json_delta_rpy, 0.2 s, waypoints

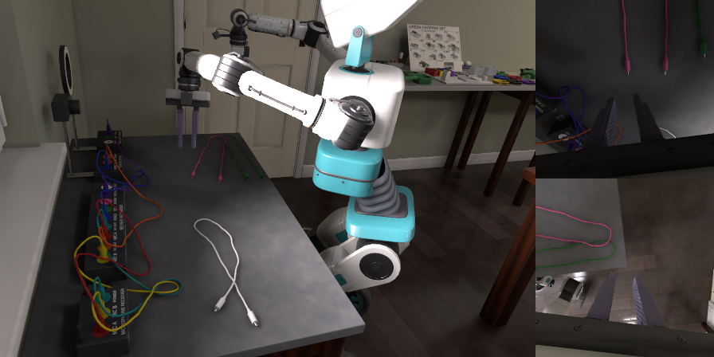R 539 -318 921, 0 -1 -100, 32 -95 1, 30. L 538 127 845, -10 28 -95, -96 -29 1, 30. Base. Camera 22 1183 1370, 20 -86 -47, -96 -27 9

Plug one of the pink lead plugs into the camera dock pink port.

{"right": {"position": {"x": 0.0, "y": 0.4, "z": 0.5}}, "left": {"position": {"x": -5.0, "y": -19.0, "z": -4.3}, "rotation": {"roll": 1.8, "pitch": 0.4, "yaw": -2.3}}, "base": {"forward": 0.0, "left": 0.1, "turn_left": 0.0}}
